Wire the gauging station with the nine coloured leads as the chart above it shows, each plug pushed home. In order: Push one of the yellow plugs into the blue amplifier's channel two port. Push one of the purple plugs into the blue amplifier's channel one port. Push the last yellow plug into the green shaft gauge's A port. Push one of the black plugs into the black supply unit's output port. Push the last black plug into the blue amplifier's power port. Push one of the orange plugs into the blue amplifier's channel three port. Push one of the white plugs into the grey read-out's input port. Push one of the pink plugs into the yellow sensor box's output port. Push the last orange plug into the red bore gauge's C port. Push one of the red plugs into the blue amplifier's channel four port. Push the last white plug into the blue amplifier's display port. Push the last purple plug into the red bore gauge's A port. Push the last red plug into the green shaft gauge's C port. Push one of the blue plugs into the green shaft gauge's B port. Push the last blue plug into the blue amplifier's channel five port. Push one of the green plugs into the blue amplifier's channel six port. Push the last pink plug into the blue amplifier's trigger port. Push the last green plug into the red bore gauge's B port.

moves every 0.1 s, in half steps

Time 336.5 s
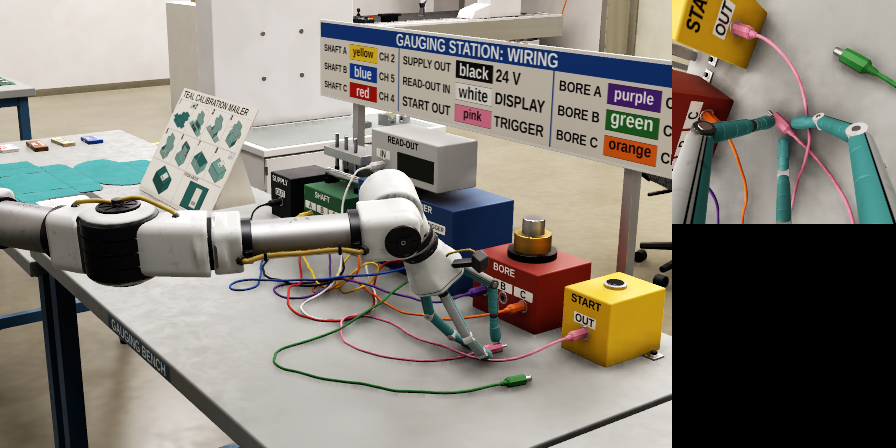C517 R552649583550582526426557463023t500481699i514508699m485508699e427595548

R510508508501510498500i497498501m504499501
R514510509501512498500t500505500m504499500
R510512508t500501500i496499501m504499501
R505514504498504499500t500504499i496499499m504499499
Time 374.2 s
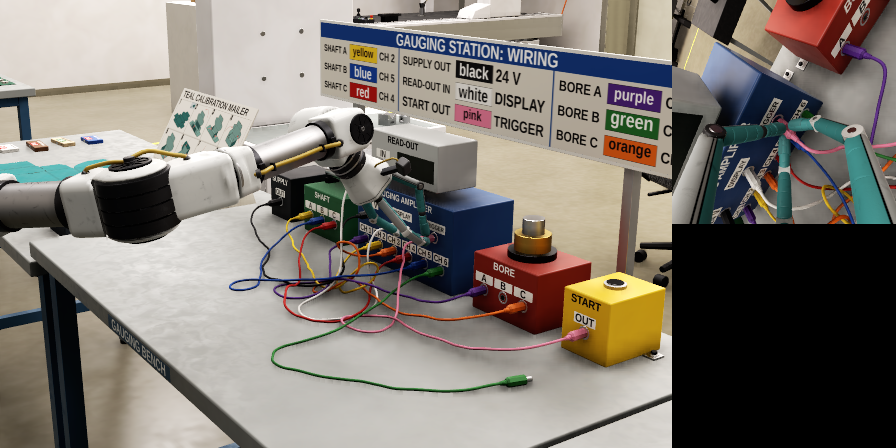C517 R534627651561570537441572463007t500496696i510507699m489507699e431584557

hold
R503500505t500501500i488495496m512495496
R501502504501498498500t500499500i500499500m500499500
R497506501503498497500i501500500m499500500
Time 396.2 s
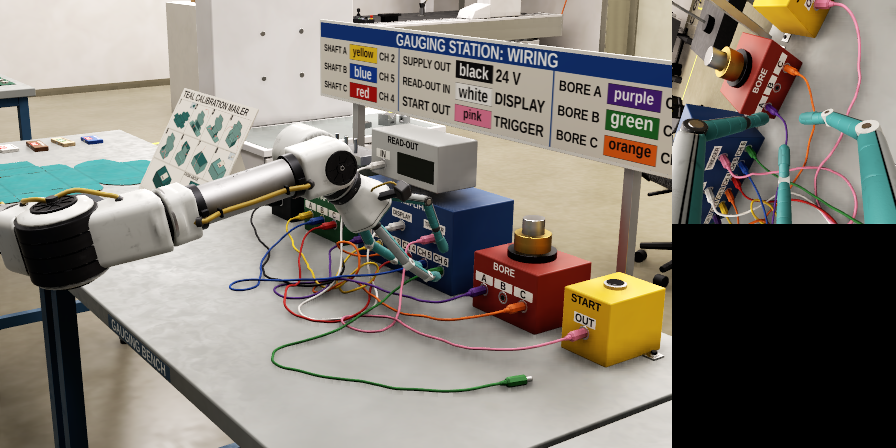C517 R534624603564568535440573468043t500472699i524514699m476514699e413590530

R533520361494506511500
R533522361494506511500
R535520362494508511500
R535520364492508510500e515502513
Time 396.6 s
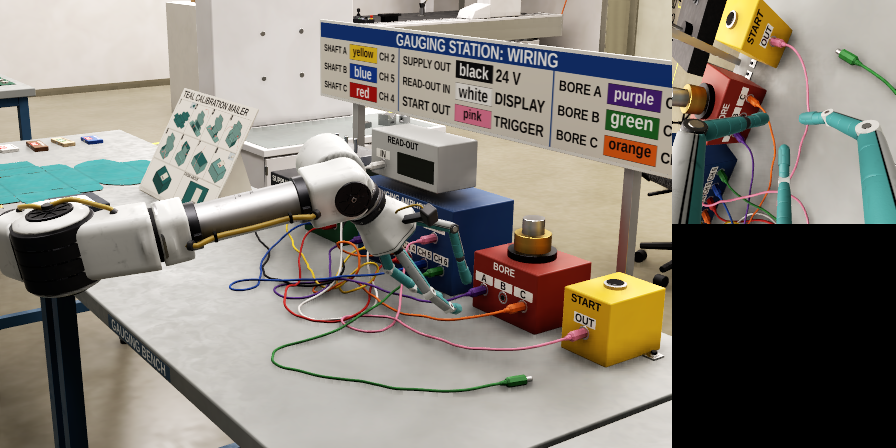C517 R540629580560573531434568469043t500472699i524514699m476514699e412591529

R538520365492508510500e524496523
R540520366492508510500
R545524378492508510500
R548534413492508510500
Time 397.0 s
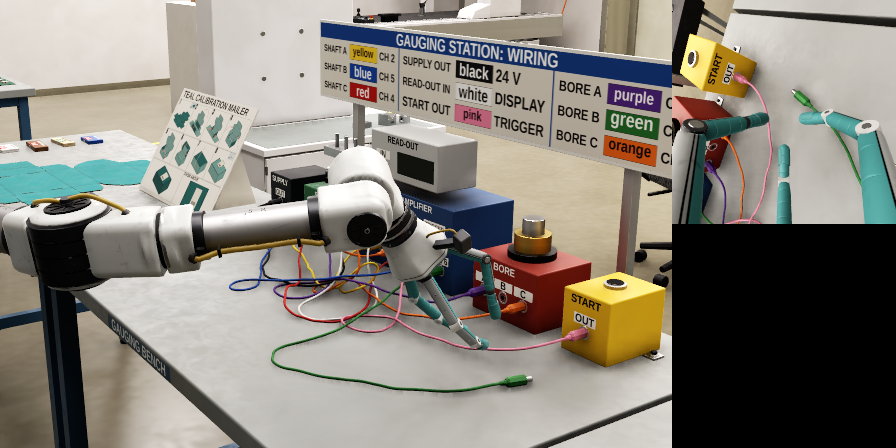C517 R547633558557578527429563469043t500472699i524514699m476514699e416591533

R542540451492508510500
R529538482495506509500
R517526499496506507500
hold
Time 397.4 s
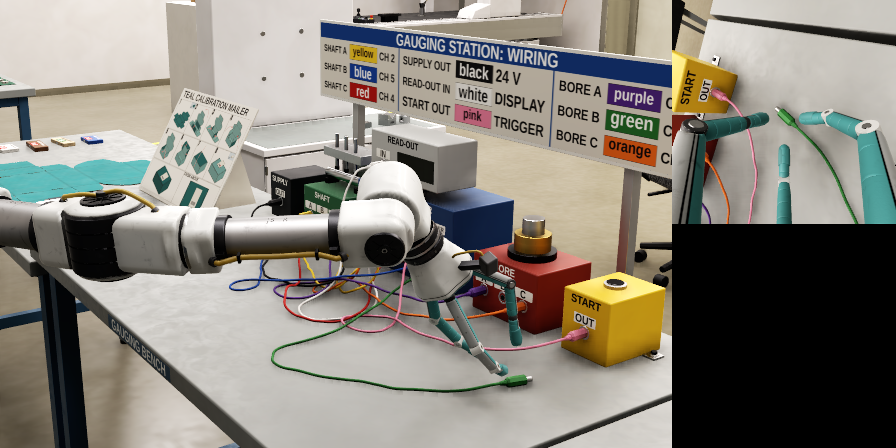C517 R552640554553581523424558470043t500472699i524514699m476514699e423591542

hold
hold
R495496503498500499500
hold
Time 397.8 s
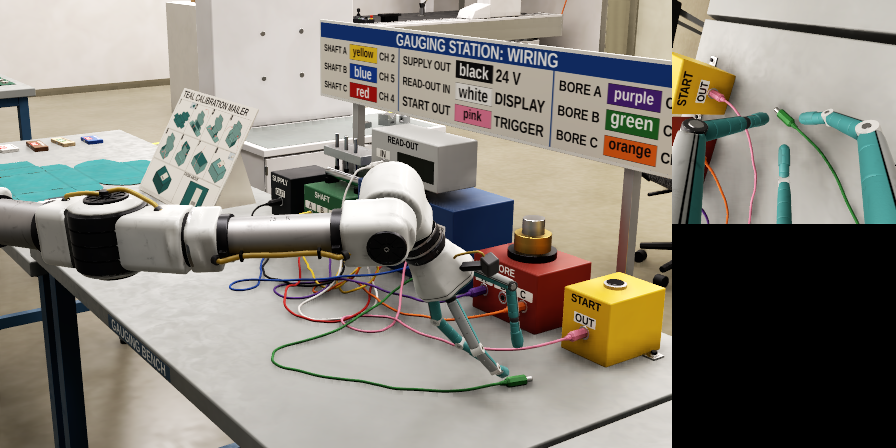C517 R553640554553582522424557469043t500472699i524514699m476514699e424591544

R495498503t500501500i499499500
R503510505500504500500t500505500i496498500m503498500
R512526508499508502500
R518538515499512502500t500505500i496498500
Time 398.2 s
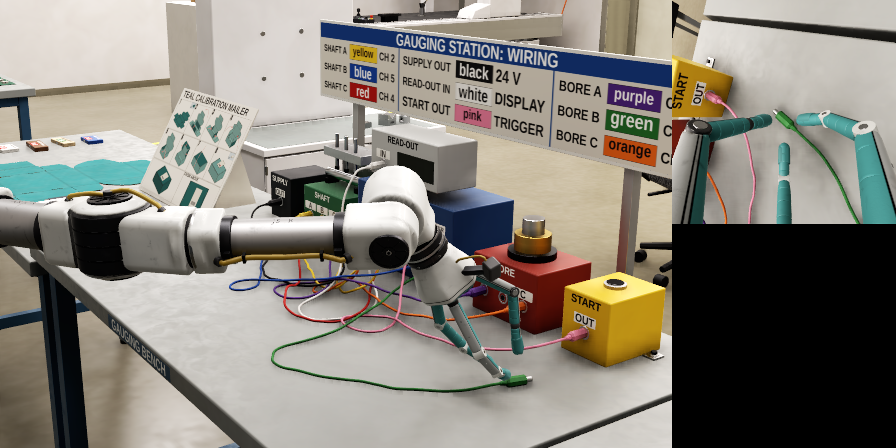C517 R554643555553582520423557471036t500477699i521512699m478513699e425592545

R520542515497512501500t500505500i496498500m503498500
R513538513498510499500t500505500i496498500
R506530506t500505500i496497500m503498500
R500520506t500505500i496497500m503498500
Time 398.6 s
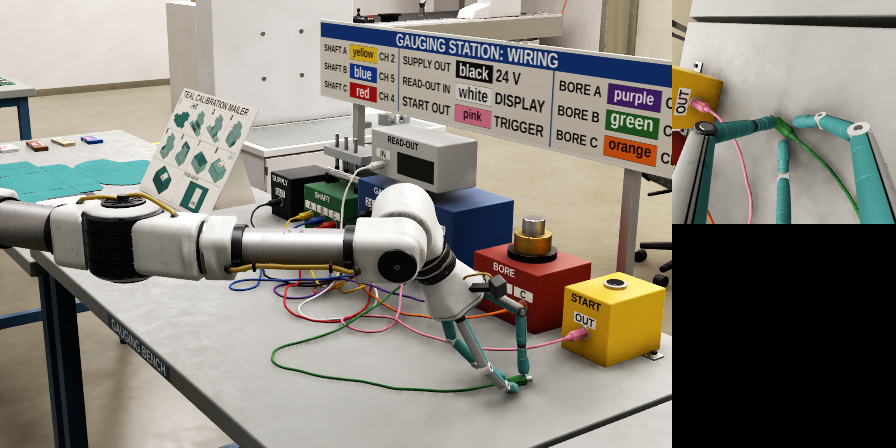C517 R557649556554582517422557475026t500482699i517510699m481510699e427594548

R496512505500502500500t500505500i496498500m503499501
R497512503t500505500i496499500m503500501
Rt500499500i496500501m503501501
Rt500499500i497499501m503500501
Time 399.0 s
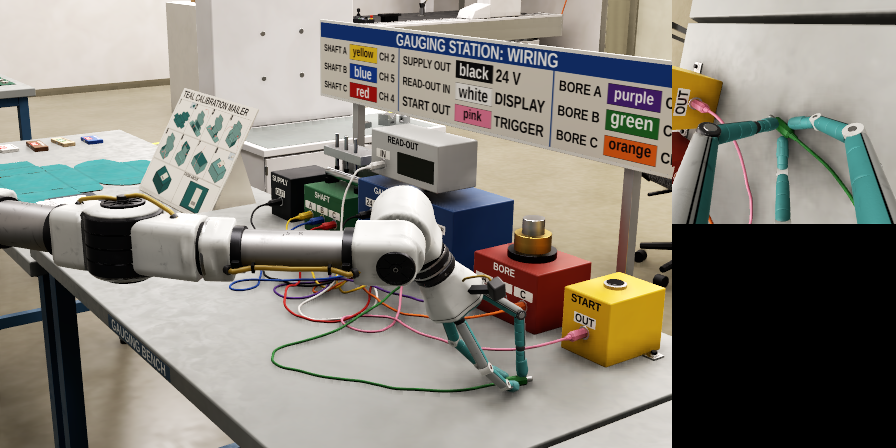C517 R557649556555582517422557476016t500486700i512506699m485506699e428595549

Ri500502501m503500501
Rt500501500i499501500m500503501
Rt500507498i492498498m506500499
R496502501t500508498i491497497m507499498
R496490501
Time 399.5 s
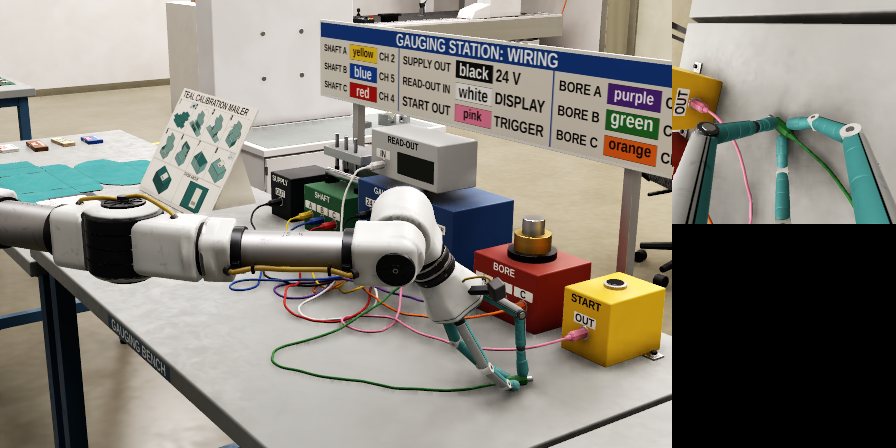C517 R557649556555582517422557476014t500485699i510504699m487505699e428595549

R496476501t500507498
R495458503m507498498
R493446502i491496497m509497497
R491442503i489495496m511496496
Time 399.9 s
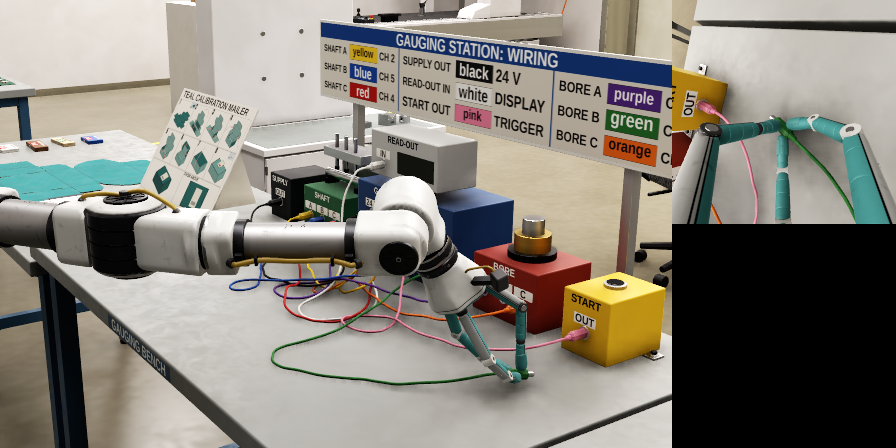C517 R558645556554582517421557475011t500490698i510504699m487505699e428593550

R493456502t500503499i487494495m512495495
R492472504t500505499i486494495m514495495
Rt500506498i484494494m515495495
Rt500507498i483494493m516494494
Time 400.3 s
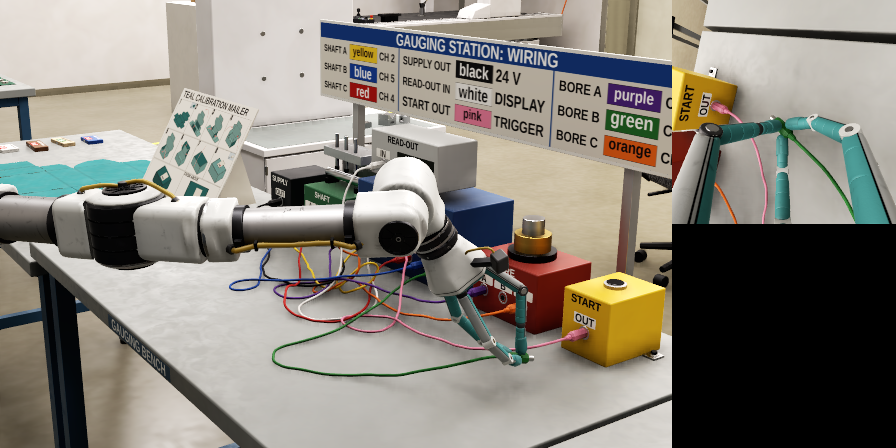C517 R558640556554583517421556475009t500490698i510503699m488504698e428590550

Ri482494492m517494493
Ri481494492m518494493
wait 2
Rt500505498
Ri481495492m519495493
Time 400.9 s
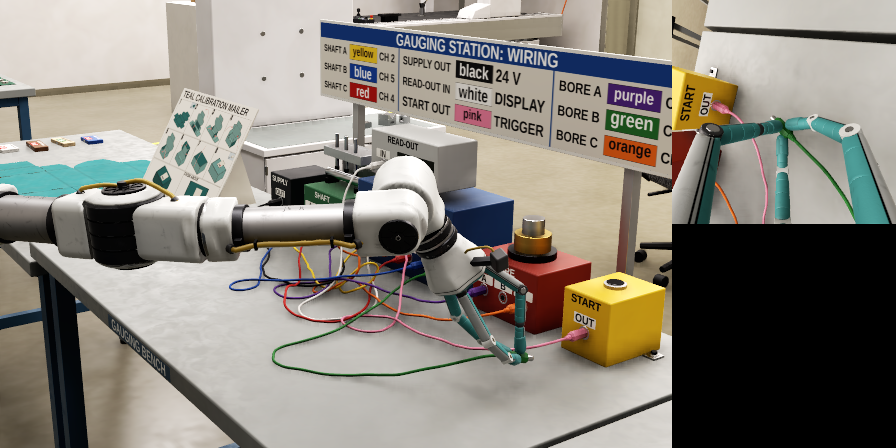C517 R557640556554583517421556475008t500491698i509503698m488504698e428590550

hold
hold
R488484517501498496500t500507498i477493491m522493491
R485470533502494494500t500509497i474492489m525492490
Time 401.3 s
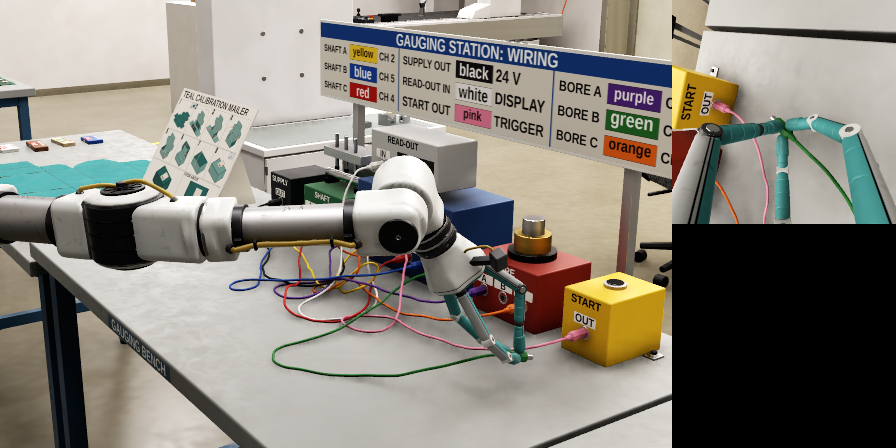C517 R557639557554582517422557475008t500492697i509504698m488505698e428590550

R476462559503490491500i474492488m526492489
R467462582506488489500i473492488
R460470602506486487500m527492489
R456480614506486487500
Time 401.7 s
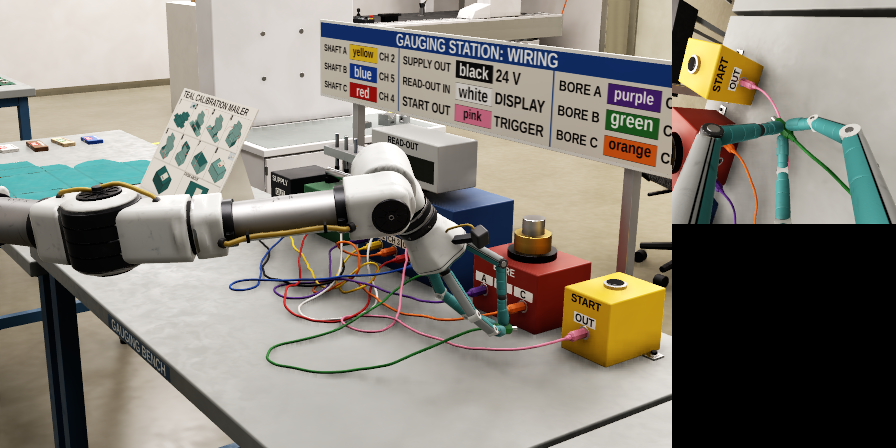C517 R553634570558578523427562472007t500493697i509504698m488505698e423589542

R456488620506486487500m527493489
R457498623506484487500i473493488
R460510621506484487500t500507498e488512485
R467520620508484488500i473494488m526493489e494514494
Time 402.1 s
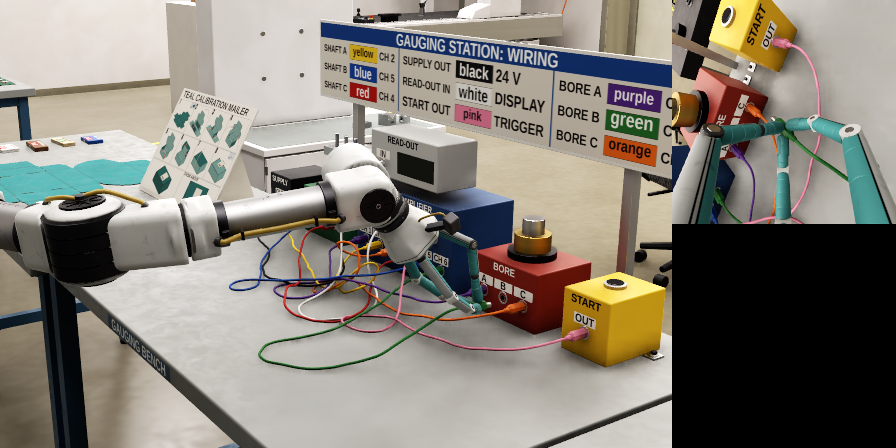C517 R548633588561574529433568468007t500493697i509504698m488505698e419591537

R485528609508484488500t500506498
R503532594508486488500
R519530570506486487500m526494489
R527520547506490489500t500505498
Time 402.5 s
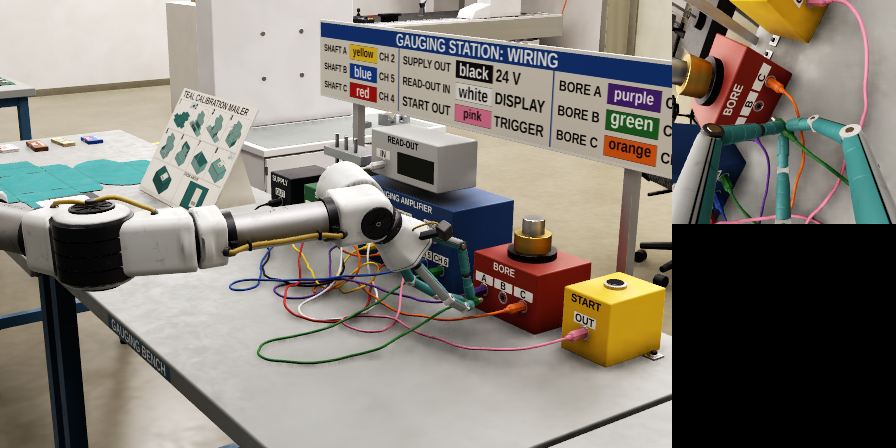C517 R548639605564568537442574466007t500493697i509504698m488506698e420593538

R523510527i473494488
R516504516501496496500m527494489
R506500508501498498500t500504499
hold
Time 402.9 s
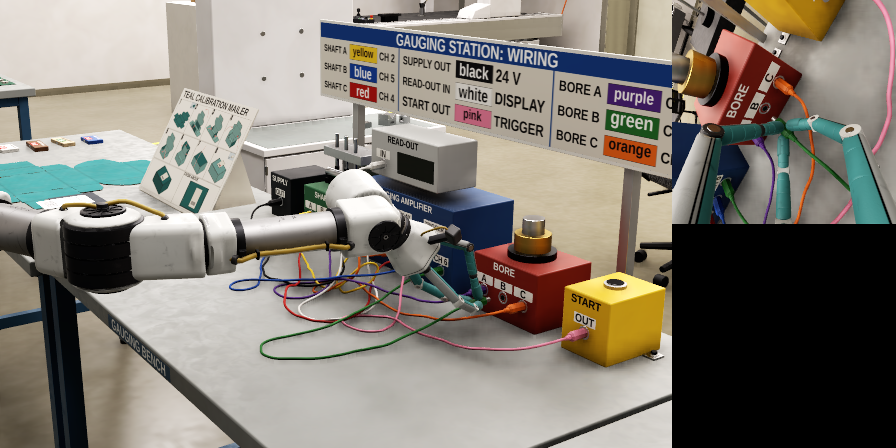C517 R551640608564566540444575465007t500493697i509505698m488506698e422595541

Ri472495488
Rt500504499
hold
Rt500503499
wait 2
R497496501
Rt500502500m528494489
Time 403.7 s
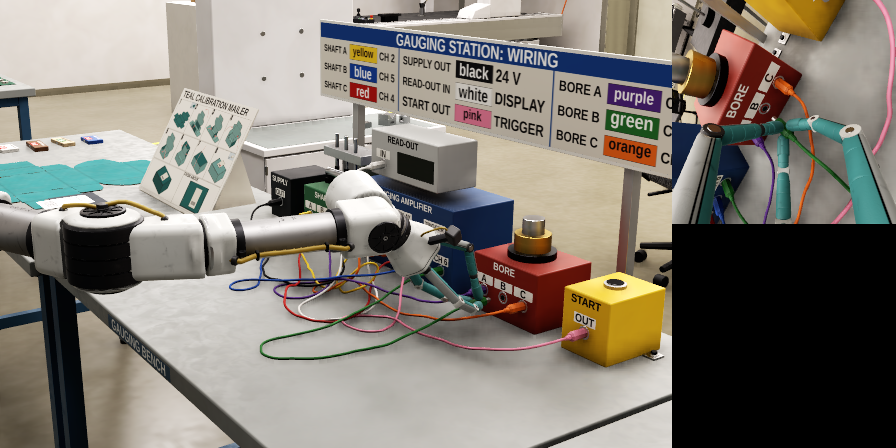C517 R551640608564566540444575465007t500493697i509505698m488506698e422595541

R499496502m528494488
R497496501
Rt500503499
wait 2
R501496504501502498500
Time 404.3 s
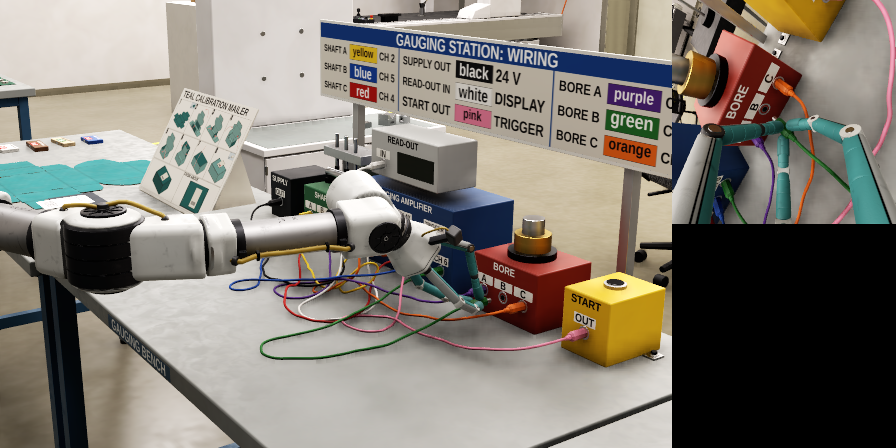C517 R551640607564566540444575466007t500493698i509505699m488506698e423595541

R506496508501502496500
R509496511502504494500
R513496513
R519500519
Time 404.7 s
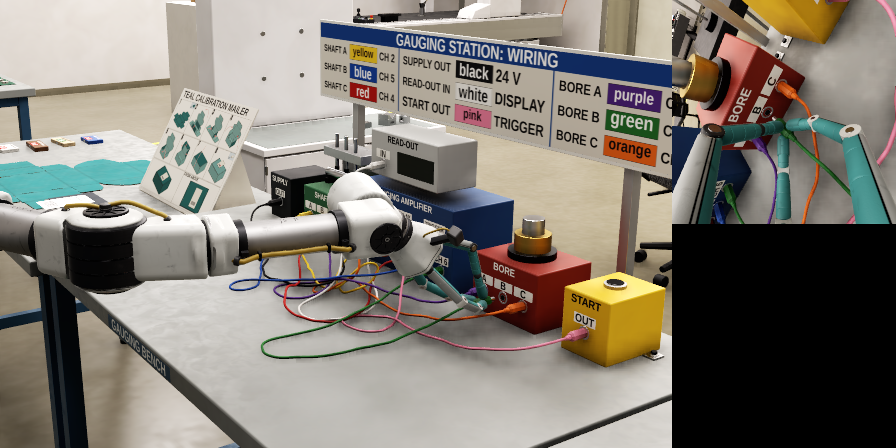C517 R553640609566564539445577467007t500493698i509505699m488506698e423595542

R525502525
R522504524501500498500
R515502518
R507498511
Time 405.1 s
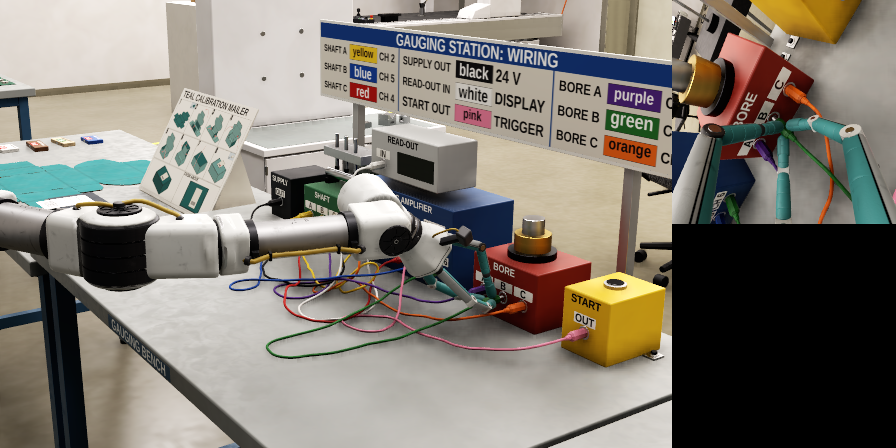C517 R557641612566564539446577467007t500493698i509505699m488506698e426596547

R504496508
R504496508
R503494509
R504494508
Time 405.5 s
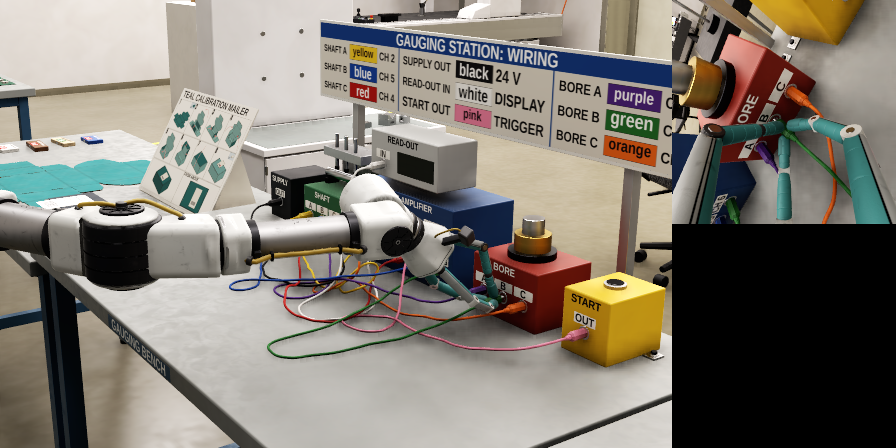C517 R558641612567563539446577468008t500494697i509506699m489507698e427596548

hold
hold
Ri471494488
hold
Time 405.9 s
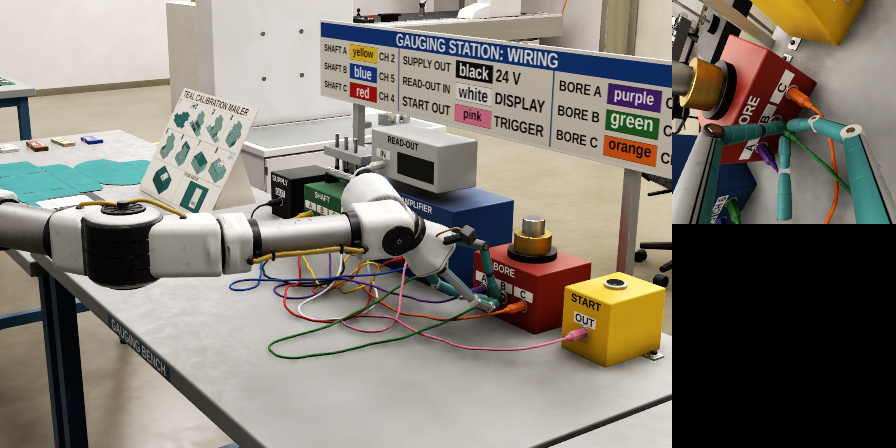C517 R558641612567563539446577468008t500494697i509506699m489508698e427596548

hold
R499496508t500508497i460487479m539485480
Rt500509496i458486477m541484478
R503494509i457486477m542484478
R504494512i460489480m538487481
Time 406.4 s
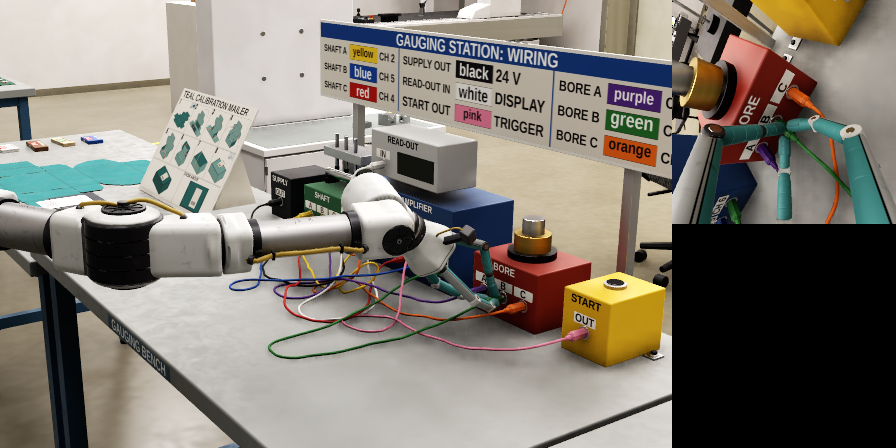C517 R558641613567563539446577468006t500495696i509505698m489507698e427596549

R508494515t500507498i460489479
R511494518
R515494520t500505499
R516494522
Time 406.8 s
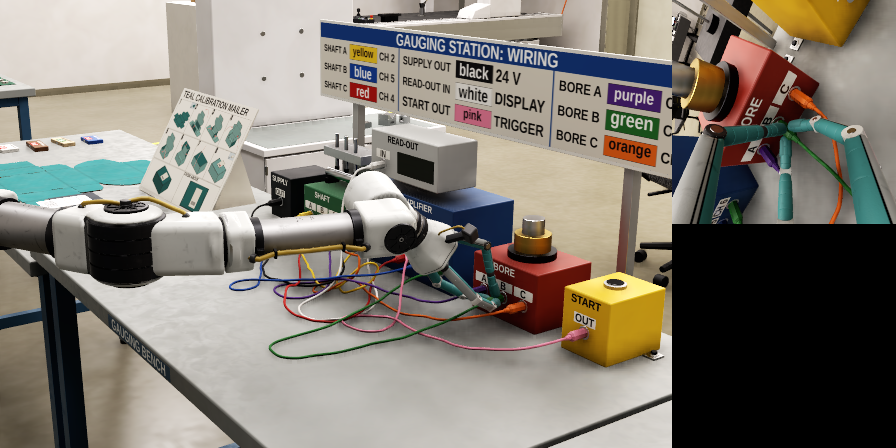C517 R559641613567564539445577467006t500497696i509507698m489509698e428596550

R511496518i459488479
R499496508t500516491i467479482m532479484
R496498505
R494498504t500515492
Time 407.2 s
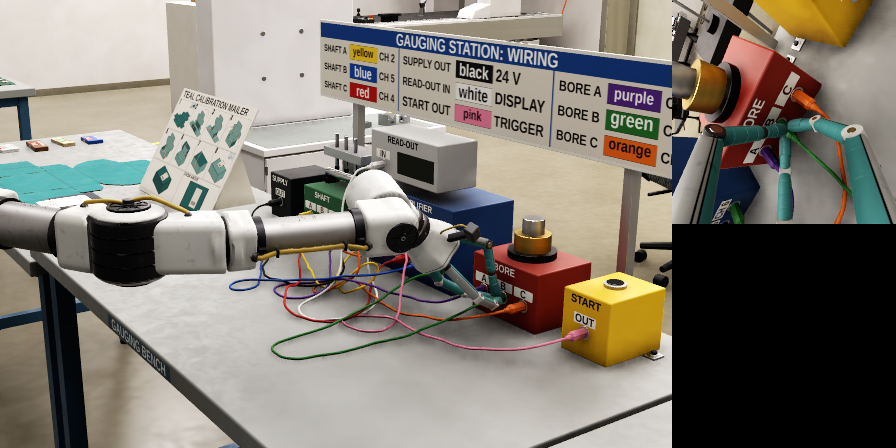C517 R560640614567564539445577467004t500499694i509504698m489508698e429596551

R494498504t500512494i466484482m533480483
Rt500510496i469490484m528484485
R494500498t500509498i471491487m525485488
Rt500483508i501508503m494504503
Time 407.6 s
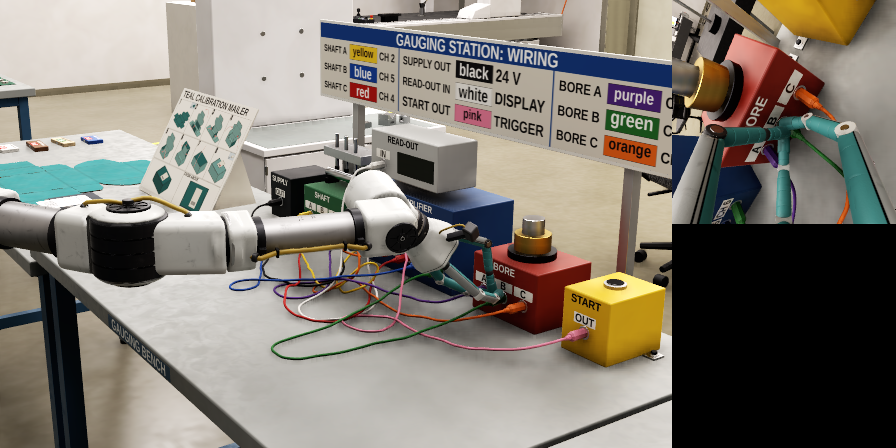C517 R560640615567563539446578468000t500502692i507496696m493504696e428596550

Ri498507503m494504503
Ri495506502
Rt500489502i506510500m495504501
Rt500491500i514516500m491506500
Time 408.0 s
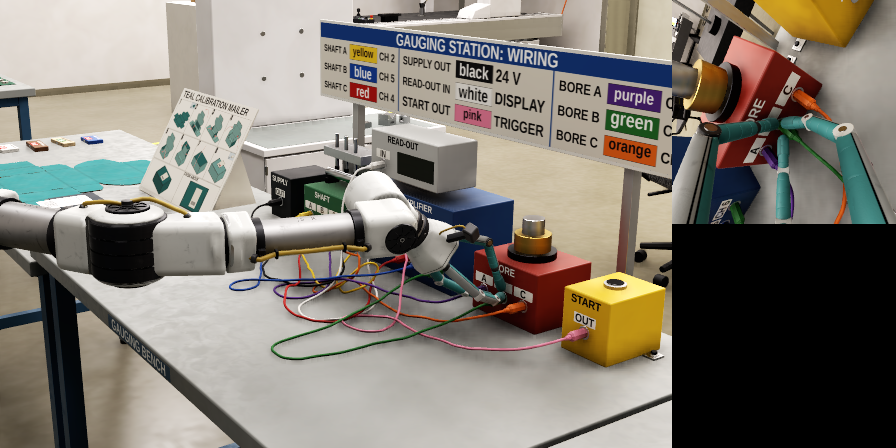C517 R560640614567563539446578468012t500486699i508499699m487507699e428597550

Rt500485500i521521499m487509500
Rt500477501i520516500m486508500
Rt500473501i517511500m488507500
Rt500472502i512507500m490506500
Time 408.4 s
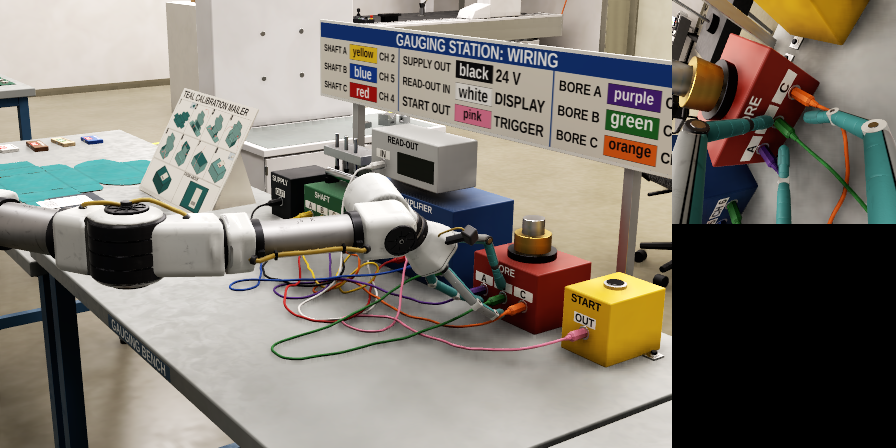C517 R559641613567564539446577467047t500477697i530519699m473515699e428597550

Rt500472502i509505500m492505500
Rt500473503m493505500
R502490507t500473504i505503501
R502488507t500472504i504503501m495504501
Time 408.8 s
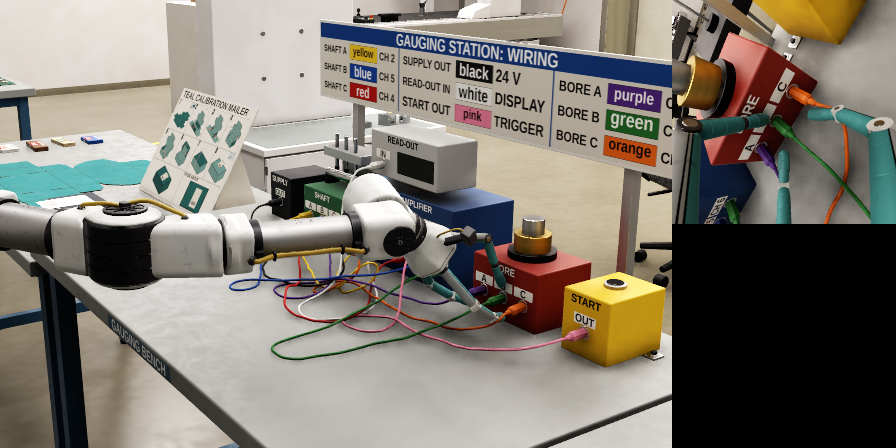C517 R559642613566564539446577467057t500472696i535520699m468519699e428597549

R498482506t500471504i503502501
R495474503t500471504i502502501
R486458497502500501500i501501501m498501501
R475440492499500504500m499500500
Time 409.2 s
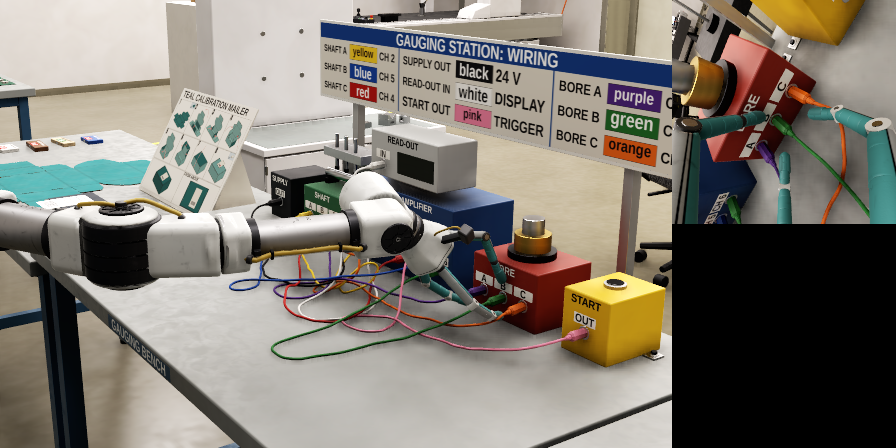C517 R557640612566564539445577467064t500465699i535521700m465521700e427596547

R460424482497498508500i500500501m500499500
R439418473495498509500i497498500m503498500
R418422460492498512500t500498500i496497499m503498499
R402426453491498514500t500516499e452468442
